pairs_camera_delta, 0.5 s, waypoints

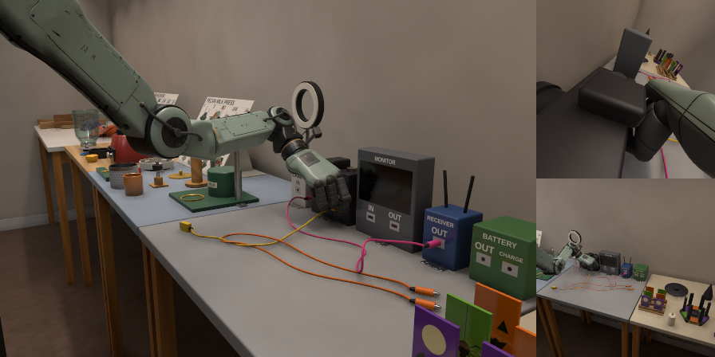R 161 80 1058, 33 92 23, 41 8 -91, 4, tips 18 39 127, 24 72 130, 8 54 75, -14 52 67. Base. Camera 346, -2 -98 -22

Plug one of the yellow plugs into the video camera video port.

position x=+0 y=-1 z=-1 rotation rx=-0.8 ry=-2.3 rz=-1.3 grip=-4 thumb thumb_x=+2 thumb_y=+7 thumb_z=-3 index index_x=+1 index_y=-7 index_z=-3 middle middle_x=+0 middle_y=+0 middle_z=-1 ring ring_x=+0 ring_y=+0 ring_z=+0 | base forward=+0 left=+0 turn_left=+0.0
